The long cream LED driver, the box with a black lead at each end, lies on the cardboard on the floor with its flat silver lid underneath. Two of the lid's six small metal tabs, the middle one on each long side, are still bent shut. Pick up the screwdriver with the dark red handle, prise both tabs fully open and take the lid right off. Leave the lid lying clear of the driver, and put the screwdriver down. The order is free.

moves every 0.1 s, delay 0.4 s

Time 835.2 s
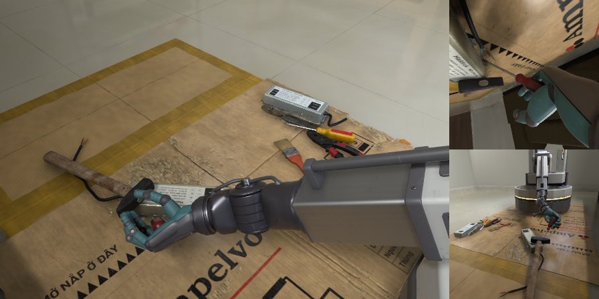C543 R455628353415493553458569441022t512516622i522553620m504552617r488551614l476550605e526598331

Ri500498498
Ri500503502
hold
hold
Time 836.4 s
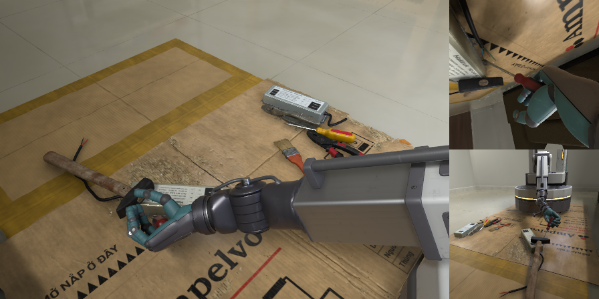C543 R455628353415493553458569441012t512515622i520541614m505542613r489542610l478543601e526598331

R493501504499496501500
R492500505499495501500
R492501504499495501500
R492501504499495501500
R492500505499494501500
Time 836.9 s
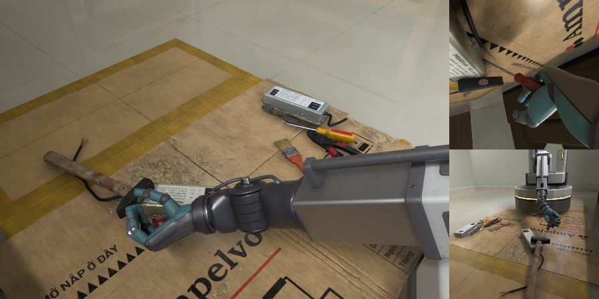C543 R454628353414493551458568440012t512515622i520541614m505542613r489542610l478543601e525598333

R492500505499494500500
R492501505499495500500
R492501504499495501500
R492500505499495501500
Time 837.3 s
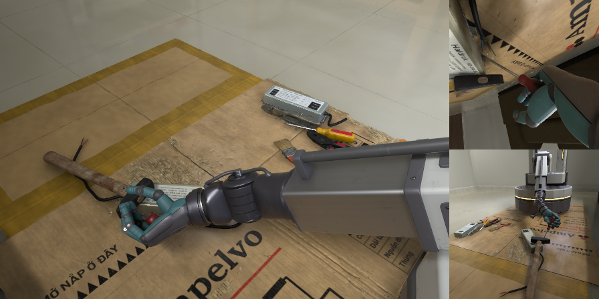C543 R450628355411492545462567436012t512515622i520541614m505542613r489542610l478543601e523598338

R492499505499495501500
R493500504499495501500
R496501502
hold
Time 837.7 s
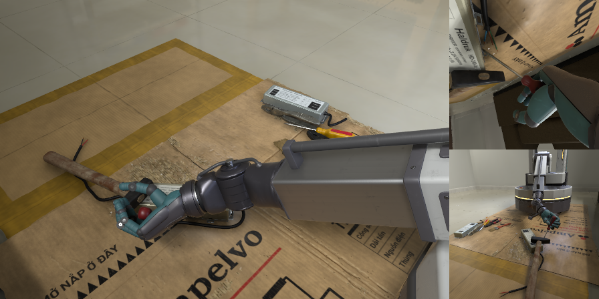C543 R447628356408492538466566433012t512515622i520541614m505542613r489542610l478543601e520599344

hold
hold
hold
R499502500
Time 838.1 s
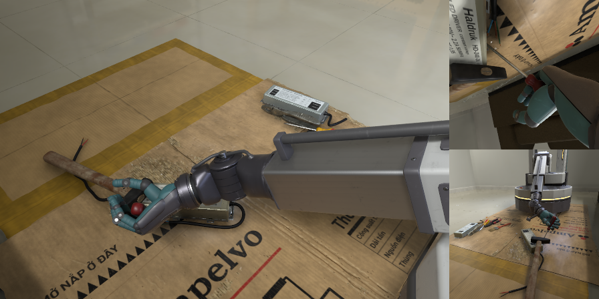C543 R444627358406491533469565430012t512515622i520541614m505542613r489542610l478543601e518599347

hold
hold
hold
hold
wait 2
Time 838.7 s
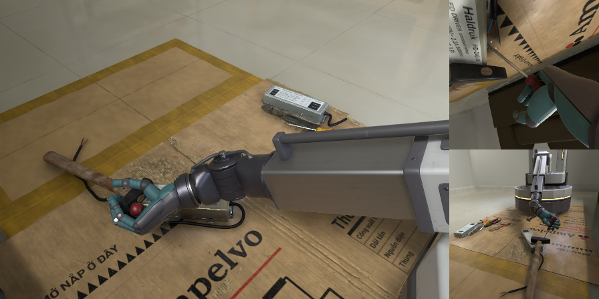C543 R444627358406491533469565430012t512515622i520541614m505542613r489542610l478543601e518600347

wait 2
Ri500499498m501492491r502490491l503494495
Ri501502499m502487487r503487488l504493494
Ri501501499m501488487r502487488l504493494
Ri500499497m499492489r501490488l503495495
Ri499497496m499496492r501493490l503497495
Ri499496496m499498493r500495491l502498496
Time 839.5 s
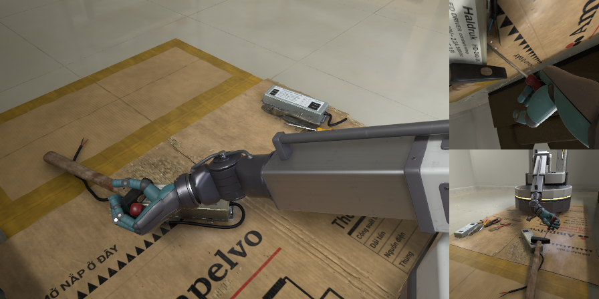C543 R444627358406491533469565430008t512515622i520541613m506535606r491535604l480538597e518600347

Ri499496496m500499494r500497493l503499496
Ri499496495m500500494r500498493l503499496
Ri500497496m500500494r500499494l503499496
Ri500498496m500500494r500499494l503499495
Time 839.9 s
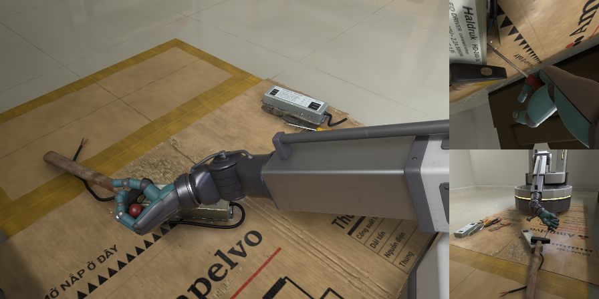C543 R444627358406491533469565430003t512515622i520539609m506527594r492525592l481532590e518600347

Ri500498496m500500494r500500494l502499495
Ri500498496m500500494r500500494l502499495
Rt502512500i500498495m500501494r500500494l503499495
Rt504527499i500498495m500501494r500501494l503499495
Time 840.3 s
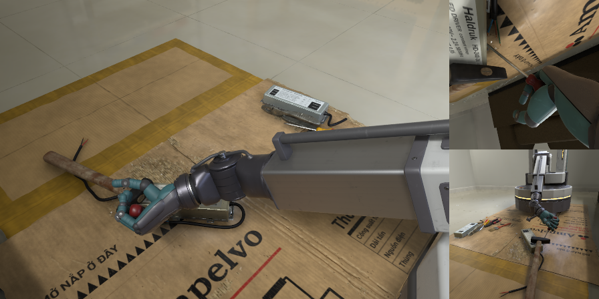C543 R444627358406491533469565430001t512515622i519535604m506527586r492524585l482530585e518600347

Rt506537490i500498495m500501494r500501494l503500495
Rt509542478i500498495m500501496r499501494l502500495
Rt509540473i500498494m500500496r499501494l502500495
Rt508537473i499496493r499502495l502500495
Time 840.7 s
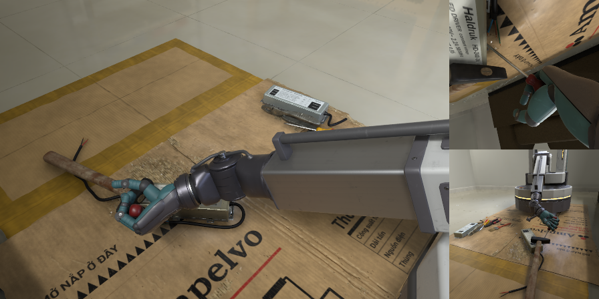C543 R444627358406491533469565430000t514526622i519533598m506528579r492524577l482528580e518600347

Rt508535473i499495491m500499498l502500495
Rt508533473i499494489l502501495
Rt508532474i499493489l502501495
Rt508531474i499493487l502501495
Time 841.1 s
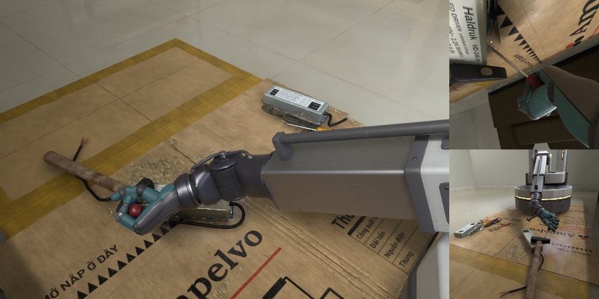C543 R444627358406491533469565430000t517544616i520536595m505530576r492525570l482528574e518600347

Rr499499501l501501494
Rt507529476i499493488
Ri499493488r499499502l502501494
R500501500t507528477i499494488r499499503l503501493
Rt507527477i499494488r499500504l503501492
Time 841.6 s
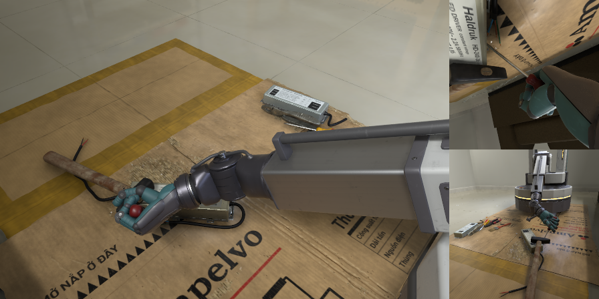C543 R444627358406491533469565430000t519550609i520539591m505531575r492526568l482528569e518600347

Rt507526477i499494490r500501501l502501493
Ri499494494r500501498l501500495
Rt507522480l499499497
Ri499493496l499498499
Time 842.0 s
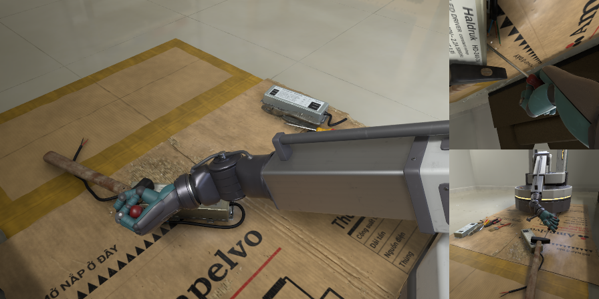C543 R444627358406491533469565430000t519556605i520540585m505530574r492525570l481529564e518600347

Ri499493497l498499501
R500500499l499499503
R500498498i499493497l500501503
R500495497l502502502
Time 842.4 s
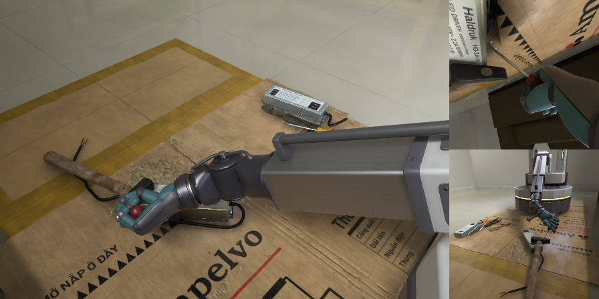C543 R444627358406491533469565430000t520560603i521542582m505529574r491526569l481528562e518600347

R501494497l504503500
R501494497i499493497l504503497
R501495497l504502495
R500496498l503501494
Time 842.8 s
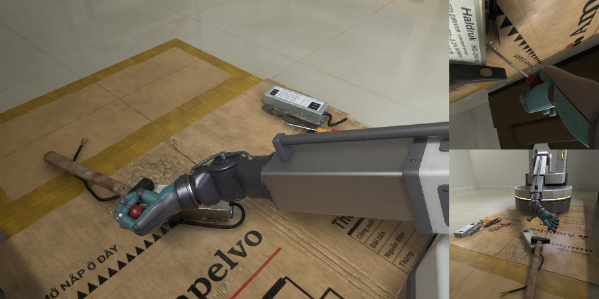C543 R444627357406491533469565430000t521561602i521543582m505529574r491526569l480528566e518598346

R500497499l502499493
Rl500497494
R500500500l500497495
Rl499497498
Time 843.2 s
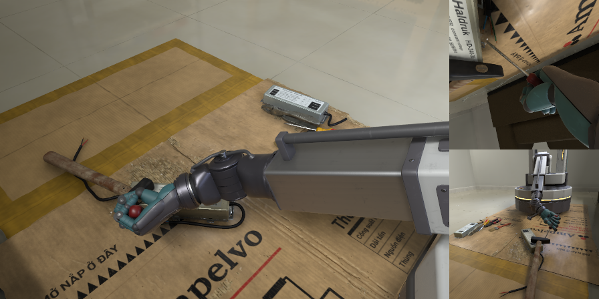C543 R445625356406491533469565430000t521561602i521543582m505529574r492527568l482530565e518596345

Rl499499500
Rl499501503
R500499500l500503504
R500498500l502505503
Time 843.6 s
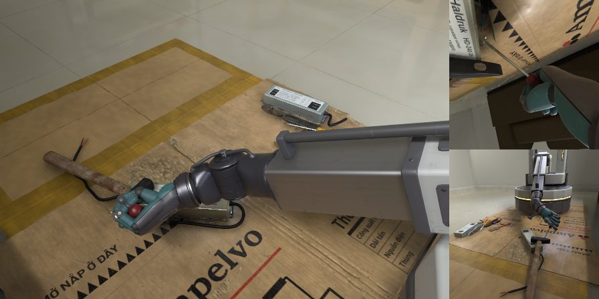C543 R444624356406491533469565430000t521561602i521543582m505529574r491526569l481527562e518596345

Rl503505502
Rl504504499
Rl504501497
Rl503498494
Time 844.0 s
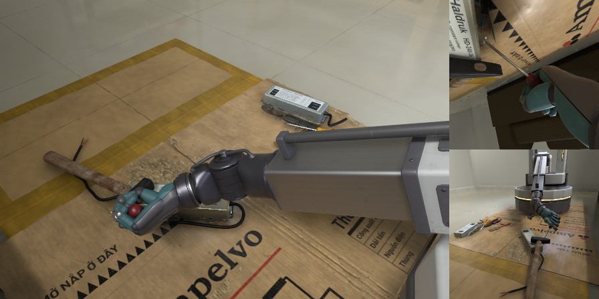C543 R444624355406491533469565430000t521561602i521543582m505529574r491526569l480528566e518596345

Rl501495494
hold
Rl500495495
Rl499497497
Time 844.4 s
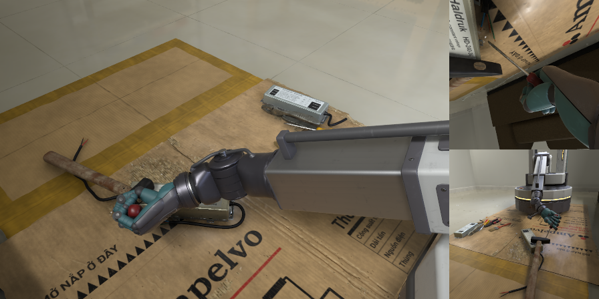C543 R444624355406491533469565430000t521561602i521543582m505529574r492527569l481531566e518596345

Rl499499499
Rl500503502
Rl501506502
Rl502506502
